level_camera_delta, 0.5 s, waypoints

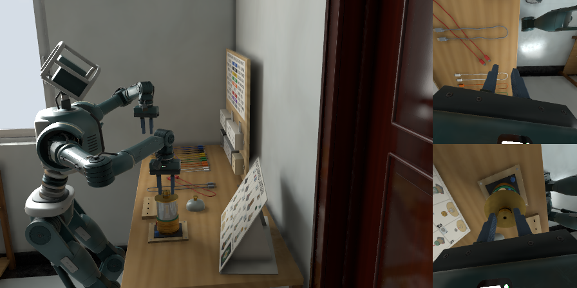R -195 629 1501, 0 100 0, -100 0 0, 36. L -335 524 1988, 0 100 0, -99 0 14, 27. Base. Camera 805, 0 29 96, 100 1 0

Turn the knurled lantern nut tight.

R500500500500373500500 L500500500499500500500 B499500500
